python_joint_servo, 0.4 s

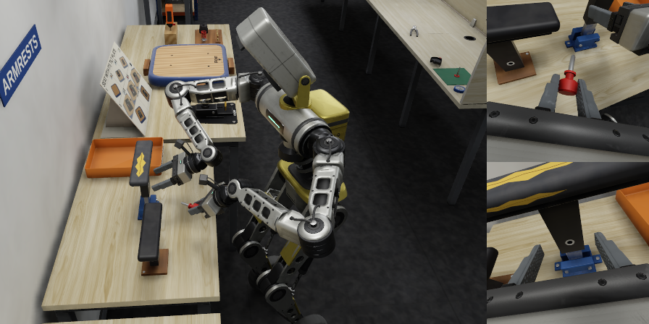R joints 84 26 -111 120 -162 106 118, 482 -127 152, 84 -31 -44, -35 -94 0, 80. L joints 80 55 -97 132 -135 43 43, 412 61 153, 48 -57 -67, -77 -64 0, 26. Torso joints 393. Base. Camera 744 1082 1171, -34 -71 -61, -91 42 2
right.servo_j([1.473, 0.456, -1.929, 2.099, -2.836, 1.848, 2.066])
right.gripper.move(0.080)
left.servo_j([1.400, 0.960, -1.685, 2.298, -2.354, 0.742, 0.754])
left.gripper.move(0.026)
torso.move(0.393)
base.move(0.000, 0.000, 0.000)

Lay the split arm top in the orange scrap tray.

right.servo_j([1.501, 0.456, -1.957, 2.084, -2.815, 1.814, 2.083])
left.servo_j([1.398, 0.960, -1.685, 2.298, -2.357, 0.742, 0.755])
left.gripper.move(0.000)
torso.move(0.394)
